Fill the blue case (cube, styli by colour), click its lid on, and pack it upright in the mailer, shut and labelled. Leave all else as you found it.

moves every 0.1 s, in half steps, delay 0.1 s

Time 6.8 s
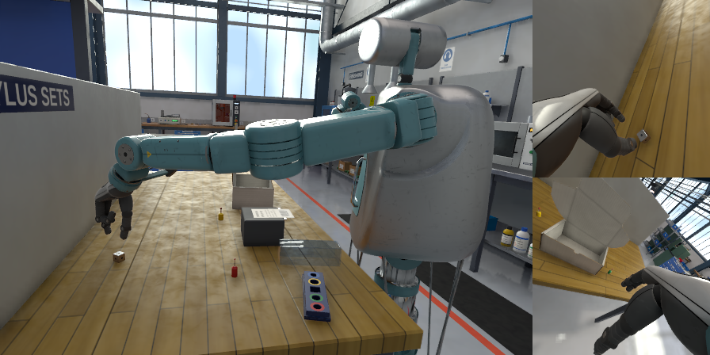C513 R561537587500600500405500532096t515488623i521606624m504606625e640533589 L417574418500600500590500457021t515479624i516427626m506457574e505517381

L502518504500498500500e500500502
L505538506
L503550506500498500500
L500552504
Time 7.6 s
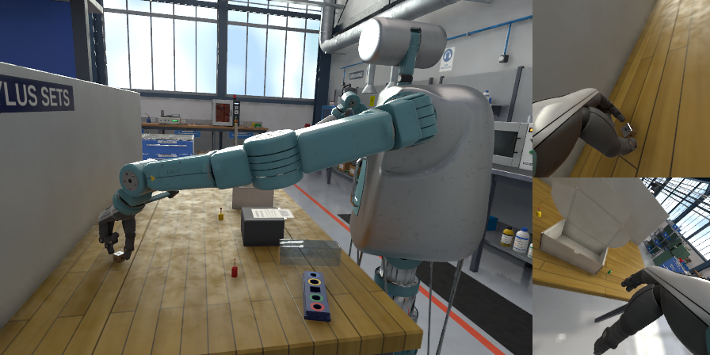C513 R561537587500600500405500532096t515488623i521606624m504606625e640533589 L418587419500600500591500458021t515479624i516427626m506457574e505523385

hold
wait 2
Rm500499500
Ri498500500m500485500
Ri496500500m500453485
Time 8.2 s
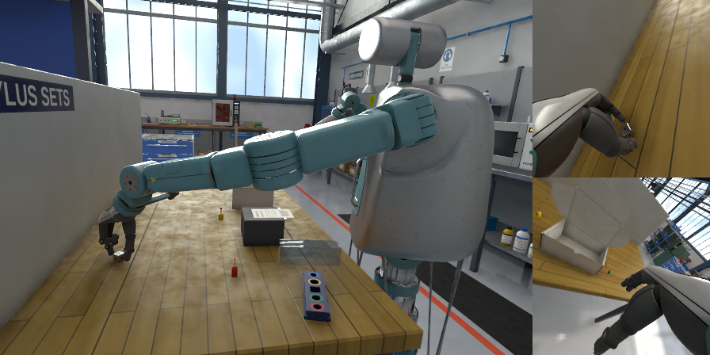C513 R561537587500600500405500532096t515488623i521606624m504602625e640533589 L418587419500600500591500458021t515479624i516427626m506457574e505523385

Ri495500500m501445465
Rm502458453
Ri498500500m502482464
hold
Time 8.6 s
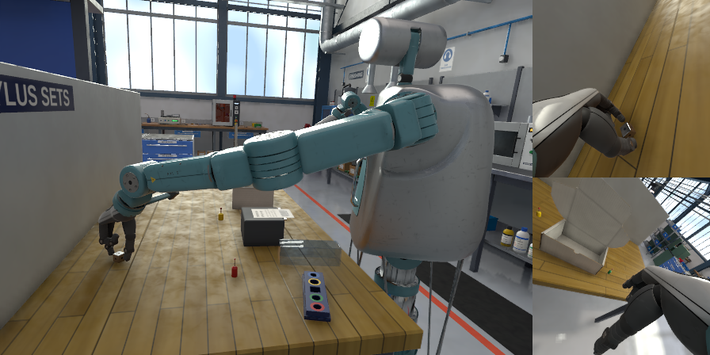C513 R561537587500600500405500532072t515488623i516604624m505546585e640533589 L418587419500600500591500458021t515479624i516427626m506457574e505523385

hold
hold
Rt500505501i499495501 Lt500495500i500505500
Rt500511501i500489501
Rt500513501i500488501 Li500505500
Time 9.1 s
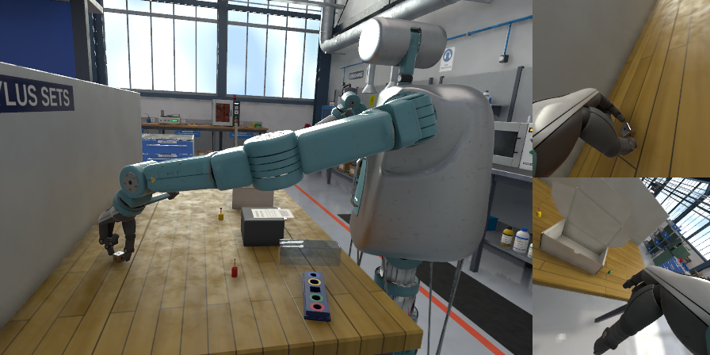C513 R561537587500600500405500532067t515491624i515602625m506543575e640533589 L418587419500600500591500458018t515477624i516430626m506457574e505523385

Rt500513500i500488500 Lt500496500i500505500
Rt500512500i500487500 Li500505500
Rt500513500i500487500 Lt500497500i500506500
Rt500513500i500487500 Lt500497500i500506500
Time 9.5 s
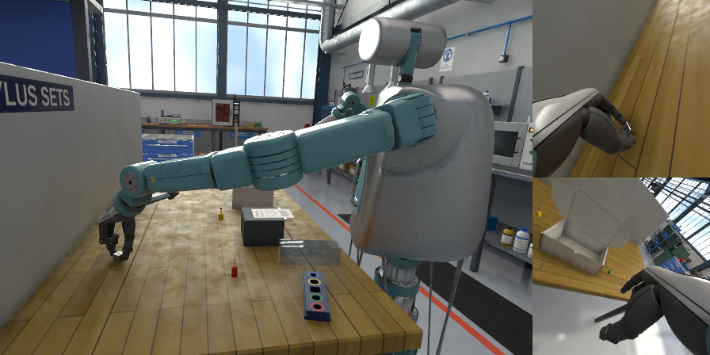C513 R561537587500600500405500532045t515505624i515587625m506543575e640533589 L418587419500600500591500458011t515472624i516435626m506457574e505523385

Rt500512500i500488500 Lt500496500i500506500
Rt500510500i500493500 Li500506500
Rt500507500i500495500 Lt500498499i500504498
Rt500501500i500496500m500500499 Lt500494498i501507497m500500498
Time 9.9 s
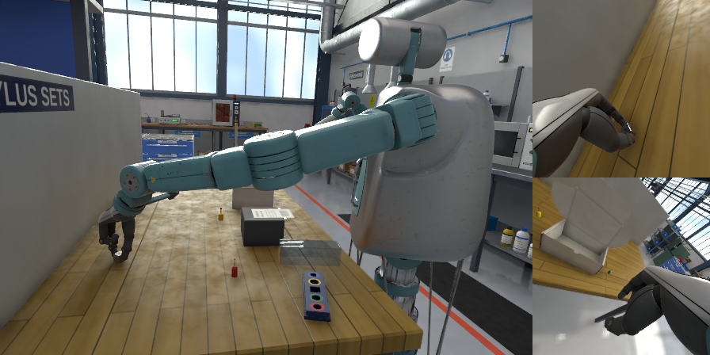C513 R561537587500600500405500532023t515520624i515573625m506543575e640532589 L418587419500600500591500458007t515471625i516440626m506457574e505523385

Rt501513497i502483496m500500497 Lt501489497i502510496m500500497
Rt500500499i500499500m500501500 Lm500500497
Rt501512498i501491498m500500499 Lm500500497
R492500505t499496502i498508502m500500502 L500488500m500500497
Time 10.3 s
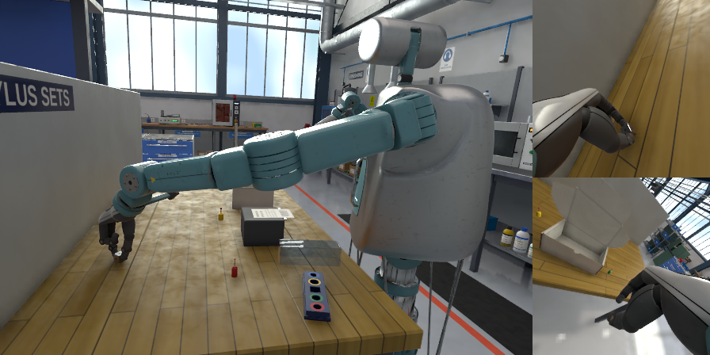C513 R561537587500600500405500532012t516527623i516564624m506544573e640533589 L418587419500600500591500458006t515470624i516441625m506457571e505523385

R479500512500502500500i499505501m500500501 L500468500m500500497
R460504522t499494501 L500442500
R445510532500504500500 L500422500m500500497
R439526536 L500420500
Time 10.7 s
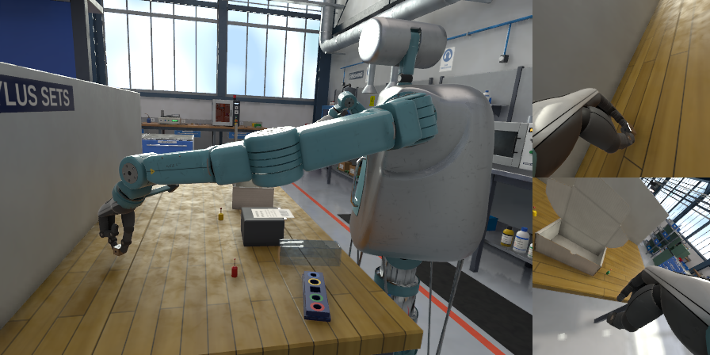C513 R556537590500600500405500532016t515525625i515568625m506544574e639529591 L418581419500600500591500458006t515470624i516441625m506456568e505520382

R441546534500504502500 L500434500
R451566529500504502500 L500458500m500500497e497476494
R462580522500504502500
R471586515500504502500
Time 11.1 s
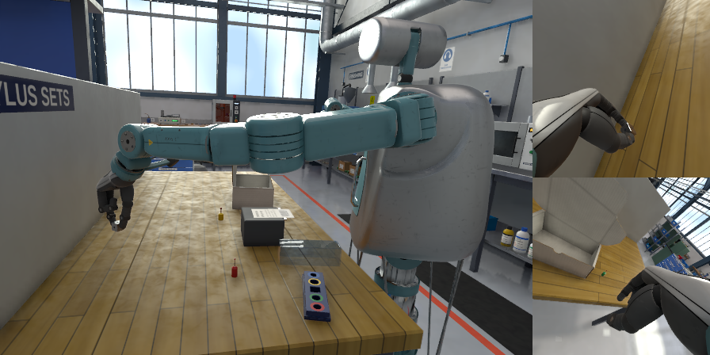C513 R544546596500600500406500535017t515524624i515569625m506544574e635521595 L418567419500600500591500458006t515470624i516441625m506456566e505514380

R475588511e494486505 L500500500m500499498
R475576507500502500500
R472556505500502500500
R473538507502504502500
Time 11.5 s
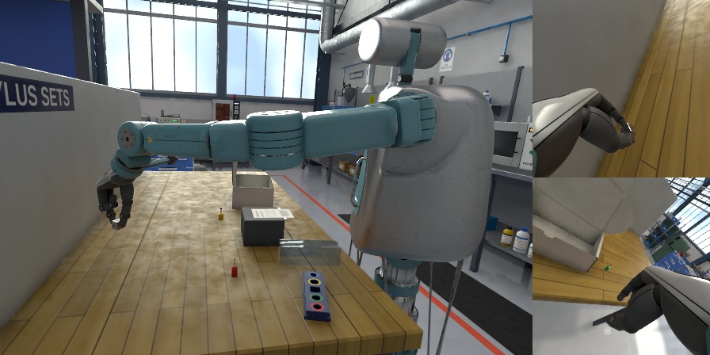C513 R538565599501600500407501537017t515524624i515569625m506544574e632513598 L418567419500600500591500458007t515470624i516441625m506455563e505513380

R475532509e439370518
R465528508e417378510
R438528504498502500500e384408502
R416522504498504500500
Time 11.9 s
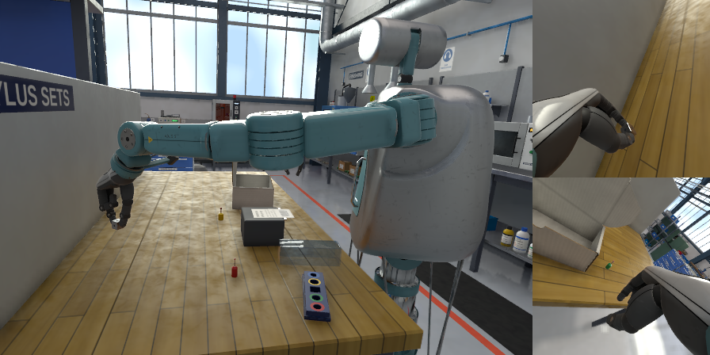C513 R532571601500600501408500539017t515524624i515569625m506544574e621493600 L418567419500600500591500458007t515470624i516441625m506455563e505513380

R408510503500504500500
R408500503500504502500
R408496503500504502500
R410496505500504502500
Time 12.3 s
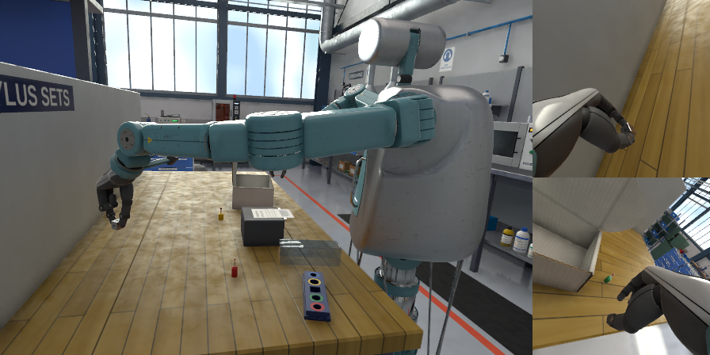C513 R514574601501600500409501541017t515524624i515569625m506544574e595484597 L418567419500600500591500458007t515470624i516441625m506455563e505513379

R416494504500504500500
R430494505500504500500e442510478
R448496503e462514486
R470498503
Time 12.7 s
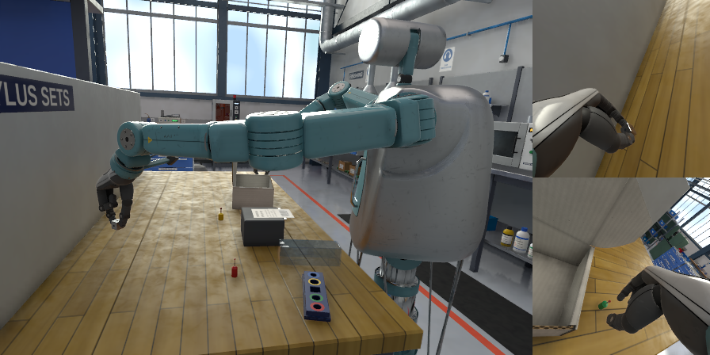C513 R495573601501600499410501544017t515524624i515569625m506544574e576485590 L418567419500600500591500458007t515470624i516441625m506455563e505513379

R486498501
hold
hold
hold
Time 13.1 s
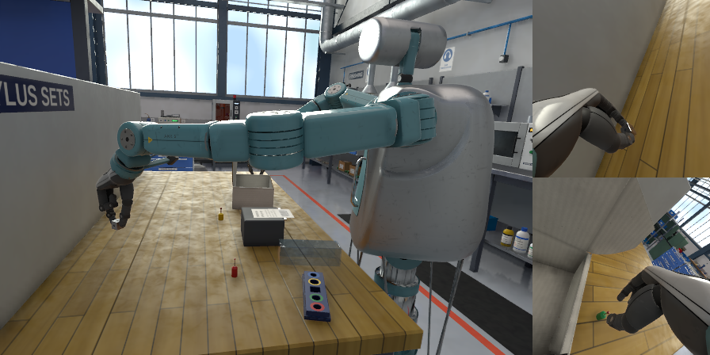C513 R492573601500600500410500544017t515524624i515569625m506544574e575485589 L418567419500600500591500458007t515470624i516441625m506455563e505513380

hold
R500516502
R502534502
R502544502
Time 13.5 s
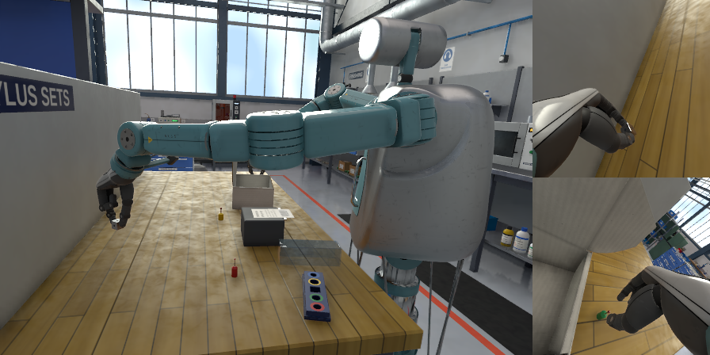C513 R492575602500600500410500544017t515524624i515569625m506544574e575486589 L418567419500600500591500458007t515470624i516441625m506455563e505513380

R502544502
R502538500e485518495
R500532500e481508490
R498524502e477502486
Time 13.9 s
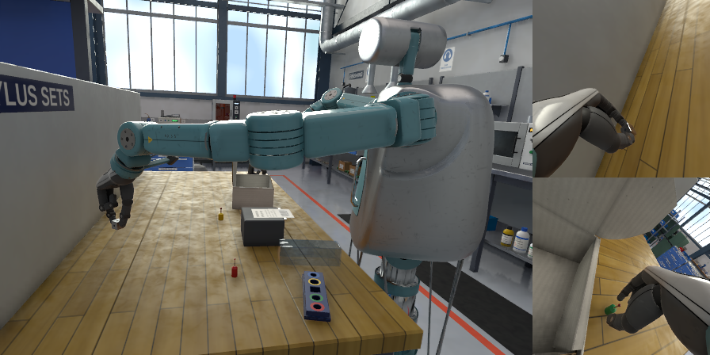C513 R492583602500600500410500544017t515524624i515569625m506544574e572490589 L418567419500600500591500458007t515470624i516441625m506455563e505513380

R500520500e479498486
R500510500e485496489
R500504500e493498495
hold
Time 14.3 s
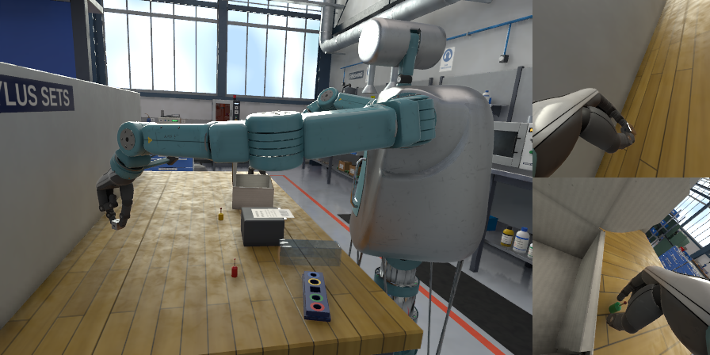C513 R492587602500600500410500544017t515524624i515569625m506544574e568490586 L418567419500600500591500458007t515470624i516441625m506455563e505513379

hold
Lt502489497
hold
hold
Rt500505500i500495500
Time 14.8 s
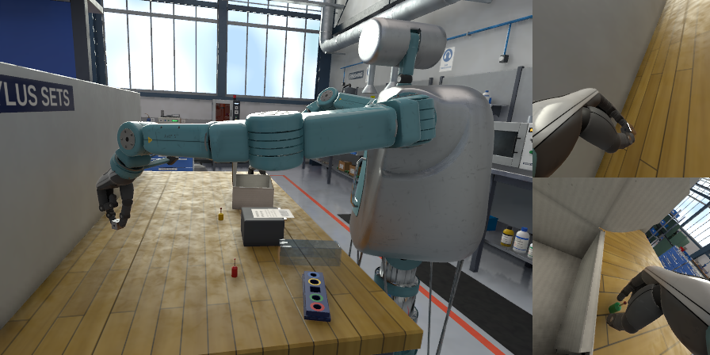C513 R492587602500600500410500544017t515524624i515569625m506544574e567490586 L418567419500600500591500458007t516470624i516441625m506455563e505513379

hold
Rt500505500i500495500
Rt500504500i500495500
Rt500504500i500495500
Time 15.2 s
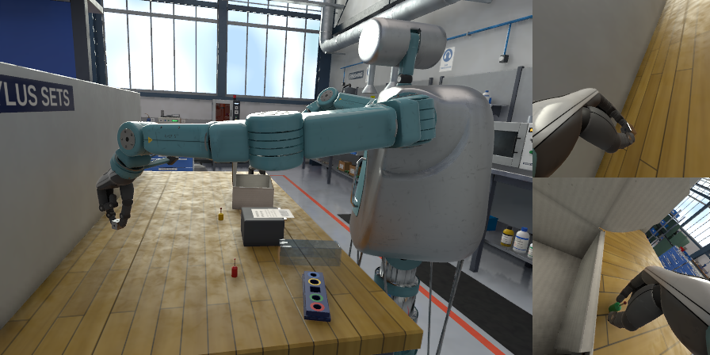C513 R492587602500600500410500544010t515529624i515565625m506544574e568490586 L418567419500600500591500458007t516470624i516441625m506455563e505513379

Rt500504500i500495500
Rt500504500i501495500
Rt500499500i500498500
Rt500503499i500496499m500500499
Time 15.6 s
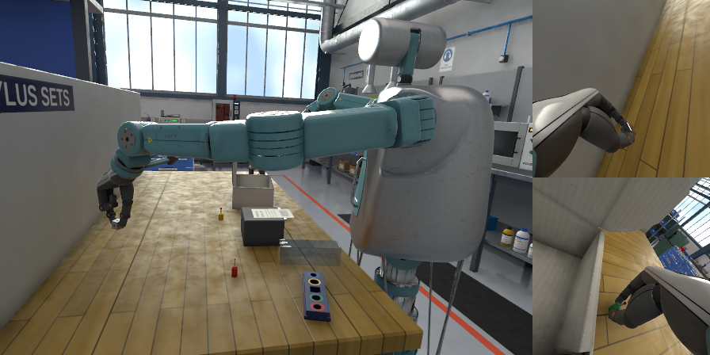C513 R492587602500600500410500544004t515532625i516560626m506544574e568490586 L418567419500600500591500458007t516470624i516441625m506455563e505513379

Rt501508497i501492497m500500497
R500490500t501510497i501492497 L509498507
R500470500t501510497i502491497m500500497e517488508 L524496518
R512452495m500500497 L544494534500504500500
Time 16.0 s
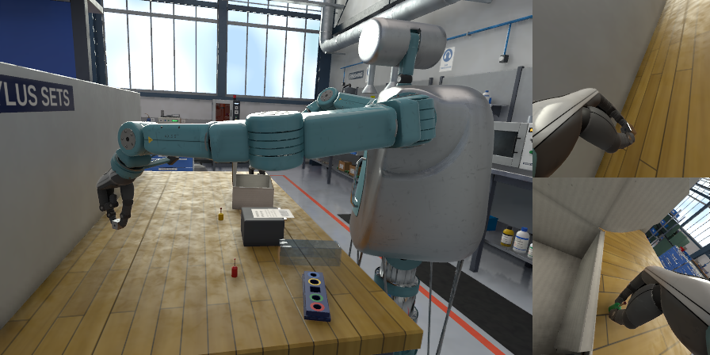C513 R492585602500600500410500544003t515533624i516558625m506544572e569489586 L419567420500600500591500458007t516470624i516441625m506455563e506513378

R535444488t501509498m500500497 L563492548500506500500
R562456480i501491497m500500497 L576492559500506500500
R588478471e586474532 L581488562500506500500
R603496466m500500497 L581488564500508500500
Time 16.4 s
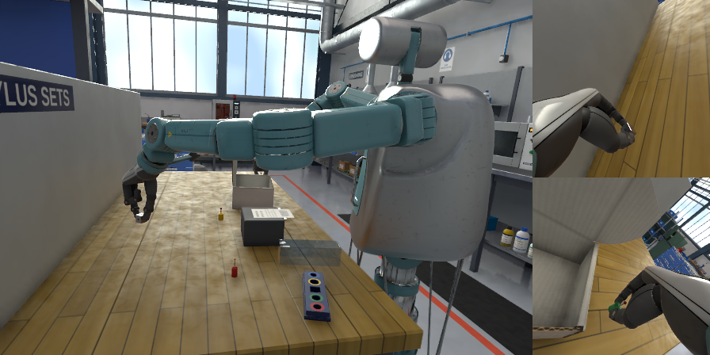C513 R499576600500600500410500544003t515533624i516558625m506544569e578483590 L430565429500600500589500455007t516470624i516441625m506455563e509512373

R605500463 L581488566500508498500
R605500461 L583488566500508498500e500490498
R607500461m500500497 L583488566500508498500
R598496454e616550515 L583490564500508500500
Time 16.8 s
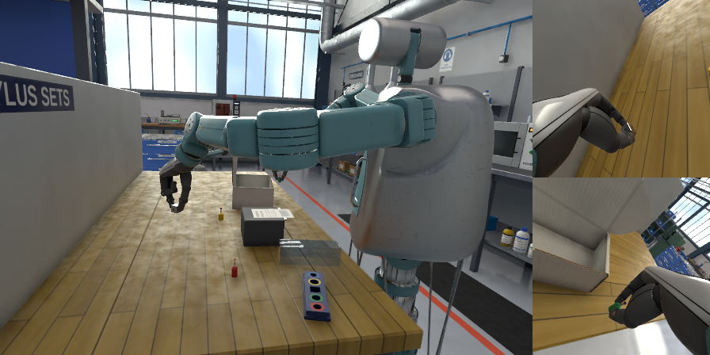C513 R521575593500600500410500544003t515533624i516558625m507544566e600484598 L447563443500600500587500451007t516470624i516441625m506455563e510511371

R583490444e601556506 L583488566502508500500
R538482440 L581490564502508498500
R472470444 L581490564500506498500
R439458468 L577492563500506498500
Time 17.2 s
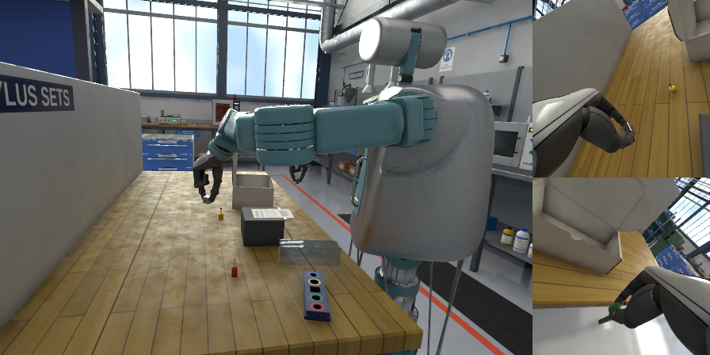C513 R536572581499600500410499544003t515533624i516558625m507544563e614489600 L467560459500600500584500445007t516470624i516441625m506455563e507511376

R448442503 L572492559500508500500
R479438530 L565490552500506500500
R504452538 L552490539500504500500
R509474527 L528496523
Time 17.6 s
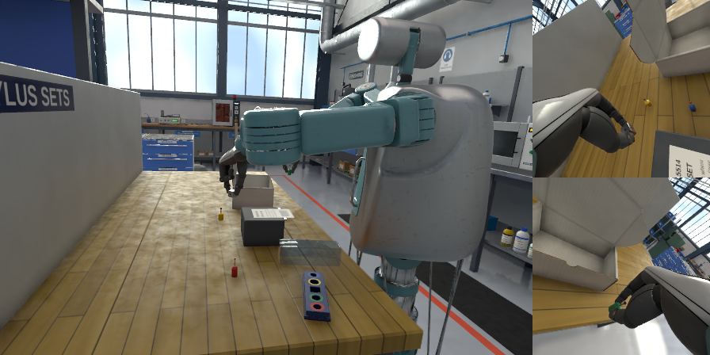C513 R528560582500600500410500544003t515533624i516558625m507544563e612481598 L481558471500600500581500442007t516470624i516441625m506455563e503512383

R503490512 L509500509500502498500
hold
hold
hold
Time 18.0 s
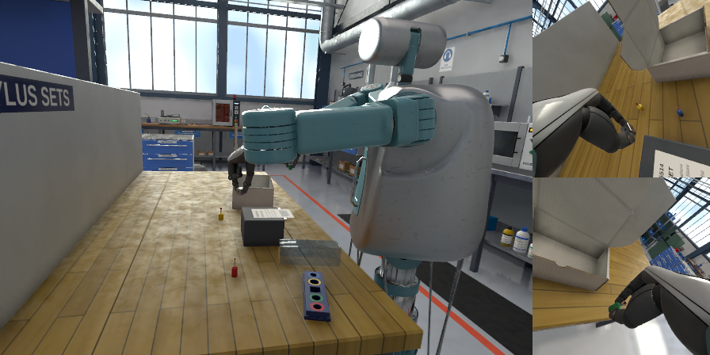C513 R529558584500600500410500544003t515533624i516558625m507544563e614482598 L484558473500600500581500441007t516470624i516441625m506455563e503512385

hold
hold
B499501503
B494503513
B488505527
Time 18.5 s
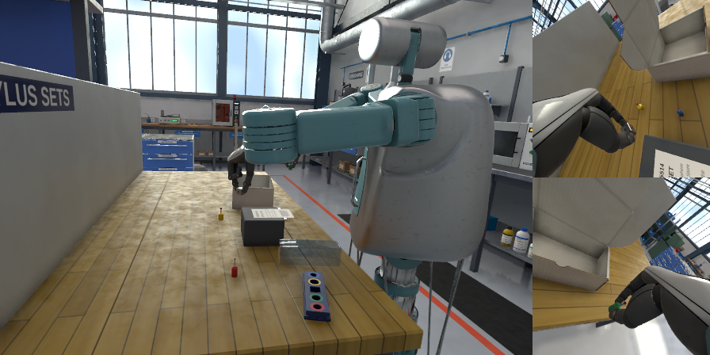C513 R528558584500600500410500544003t515533624i516558625m507544563e614482598 L484558472501600500581500441007t516470624i516441625m506455563e503512384

B482508541
Lt500489497i501509497 B477511553
B473512562
B470513568
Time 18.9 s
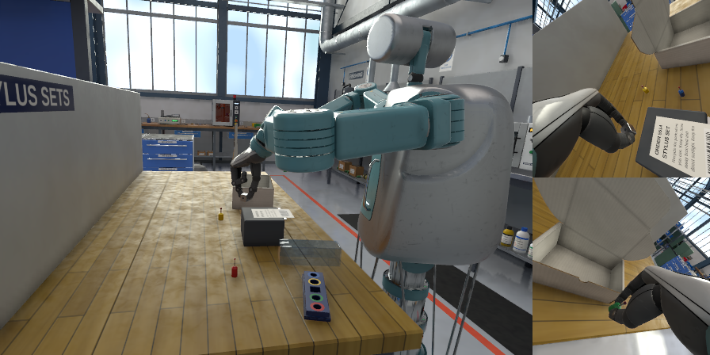C513 R521558569500600500406500533003t515533624i516558625m507544563e604481593 L489558453501600500587499451006t516470624i516441625m506455563e519512367

B468514571
B468514571
B469513569
B472512564
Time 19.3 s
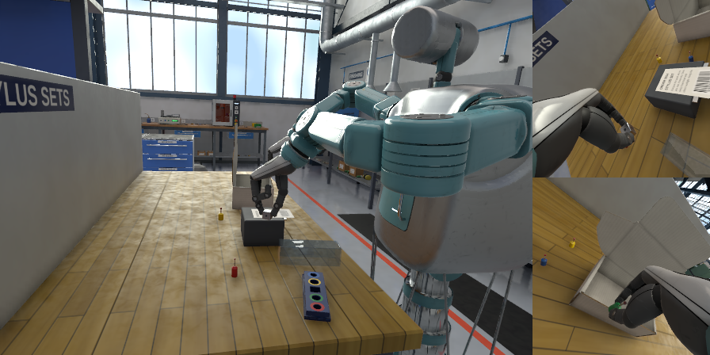C513 R512558538501600500401501512003t515533624i516558625m507544563e588481580 L506558419500600500596500471006t515470624i516441625m506455563e554512342

B476511555
B481509545
B486506532
B492503518
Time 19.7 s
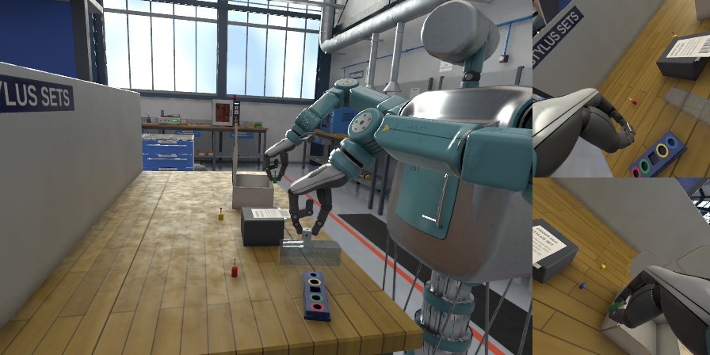C513 R510558513500600500400500495003t515533624i516558625m507544563e577481567 L525558394500600500599500488006t515470624i516441625m506455563e585512327

hold
hold
hold
hold
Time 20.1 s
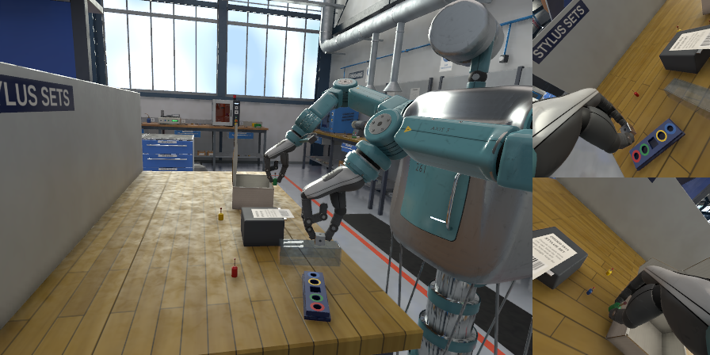C513 R510558509500600500400500492003t515533624i516558625m507544563e576482565 L529558391500600500600500491006t515470624i516441625m506455563e591512325

hold
L500516500
L500534500
L502550500
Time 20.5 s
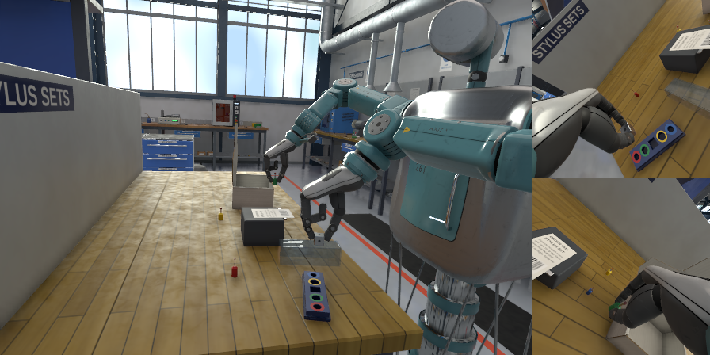C513 R510558509500600500400500492003t515533624i516558625m507544563e576482565 L529559391500600500600500491006t515470624i516441625m506455563e591513325

Rt502509497i501492497m500501499 L504556500
L504550500500500502500
L502536500
L500518500
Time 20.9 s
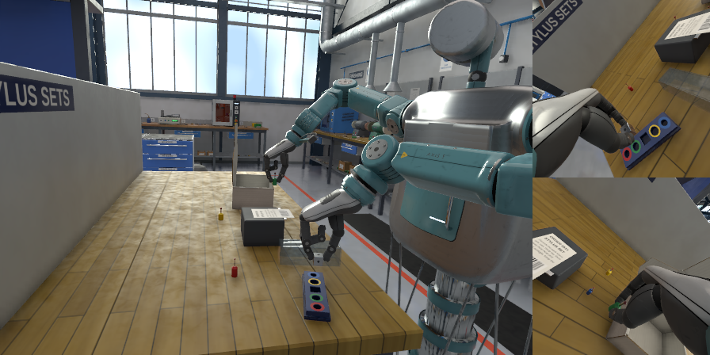C513 R510558509500600500400500492003t516534624i516559625m507545563e576482565 L529571391500600500600500491006t515470624i516441625m506455563e593519325

L500506500
hold
hold
hold
L500520500
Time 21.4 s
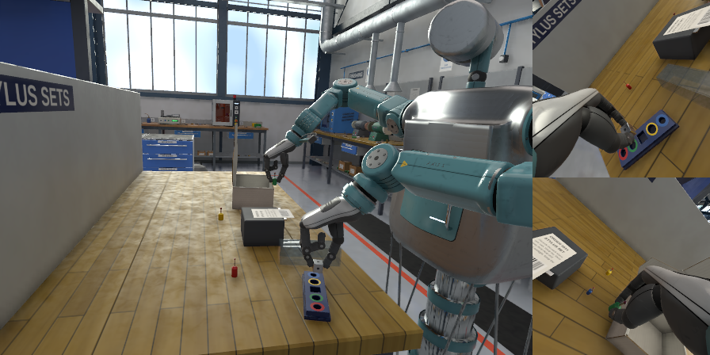C513 R510558509500600500400500492003t516534624i516559625m507545563e576482565 L529573391500600500600500491006t515470624i516441625m506455563e593520325

L500540502500502500500
L502548502
L502540502500502500500e500514504
L500526500
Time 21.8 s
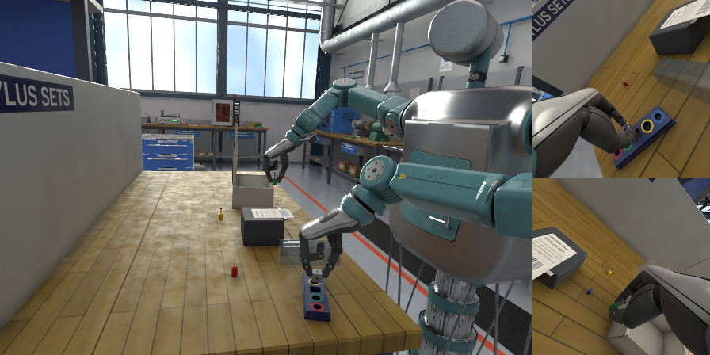C513 R510558509500600500400500492003t516534624i516559625m507545563e576482565 L529579391500600500600500490006t515470624i516441625m506455563e593523326

hold
L500500500
hold
hold
hold
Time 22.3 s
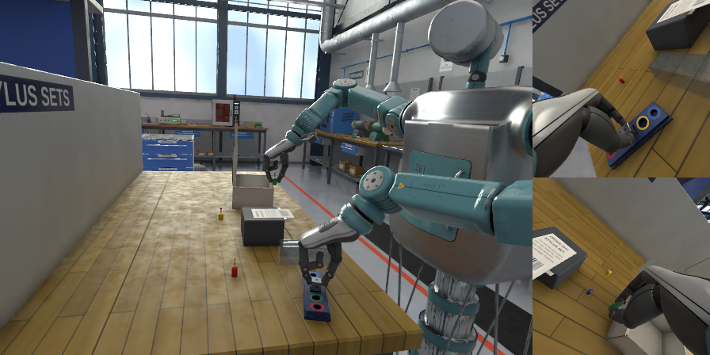C513 R510558509500600500400500492003t516534624i516559625m507545563e576482565 L530582391500600500599500490006t515470624i516441625m506455563e593524326

L500504500
L498508502
L498510502
L500510500
hold
